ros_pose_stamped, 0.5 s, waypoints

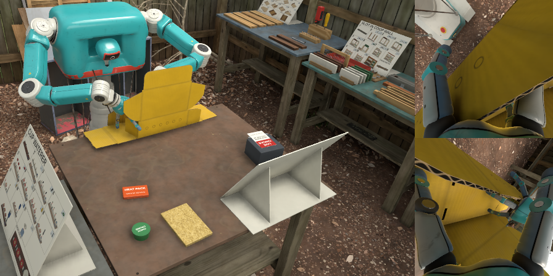R 476 -14 839, -4 72 -69, 26 68 69, 126, tips 0 -99 106, 99 0 105, 0 99 106, -102 0 103. L 443 129 773, 3 -2 -100, -3 100 -2, 126, tips 0 74 122, 74 0 122, 0 -74 122, -75 0 122. Base. Camera 1822 -606 1706, -67 50 -55, 54 84 9
right_pose: {position: {x: 0.4756, y: -0.0143, z: 0.8386}, orientation: {x: -0.111, y: -0.913, z: -0.386, w: 0.068}}
right_gripper: {position: 0.1261}
right_thumb: {thumb_x: 0.0000, thumb_y: -0.0990, thumb_z: 0.1056}
right_index: {index_x: 0.0994, index_y: 0.0000, index_z: 0.1053}
right_middle: {middle_x: 0.0000, middle_y: 0.0990, middle_z: 0.1056}
right_ring: {ring_x: -0.1019, ring_y: 0.0000, ring_z: 0.1027}
left_pose: {position: {x: 0.4426, y: 0.1290, z: 0.7733}, orientation: {x: -0.015, y: 1.000, z: -0.009, w: 0.015}}
left_gripper: {position: 0.1261}
left_thumb: {thumb_x: 0.0000, thumb_y: 0.0741, thumb_z: 0.1220}
left_index: {index_x: 0.0740, index_y: 0.0000, index_z: 0.1218}
left_middle: {middle_x: 0.0000, middle_y: -0.0740, middle_z: 0.1224}
left_ring: {ring_x: -0.0748, ring_y: 0.0000, ring_z: 0.1221}
base: {forward: 0.0000, left: 0.0000, turn_left: 0.000}

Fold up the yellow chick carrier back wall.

right_pose: {position: {x: 0.4702, y: -0.0245, z: 0.8277}, orientation: {x: 0.017, y: -0.932, z: -0.361, w: 0.014}}
right_thumb: {thumb_x: 0.0000, thumb_y: -0.1048, thumb_z: 0.0986}
right_index: {index_x: 0.1053, index_y: 0.0000, index_z: 0.0982}
right_middle: {middle_x: 0.0000, middle_y: 0.1055, middle_z: 0.0983}
right_ring: {ring_x: -0.1089, ring_y: 0.0000, ring_z: 0.0921}
left_pose: {position: {x: 0.4405, y: 0.1288, z: 0.7629}, orientation: {x: -0.009, y: 1.000, z: -0.002, w: 0.002}}
left_gripper: {position: 0.1197}
left_thumb: {thumb_x: 0.0000, thumb_y: 0.0719, thumb_z: 0.1228}
left_index: {index_x: 0.0743, index_y: 0.0000, index_z: 0.1229}
left_middle: {middle_x: 0.0000, middle_y: -0.0719, middle_z: 0.1235}
left_ring: {ring_x: -0.0700, ring_y: 0.0000, ring_z: 0.1240}
